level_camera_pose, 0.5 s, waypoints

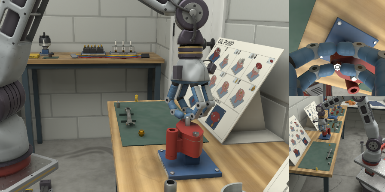R 116 248 702, 2 99 -12, 62 -11 -77, 0, tips 19 -8 130, 18 7 130, -18 12 131, -18 -12 131. Camera 343, 0 26 96, 100 -2 0
R529562426502599488562489423000t500500500i500500500m500500500r500500500

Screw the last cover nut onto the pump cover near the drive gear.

R526563427503599488599496486013t500493501i500508501m500502500r500497500
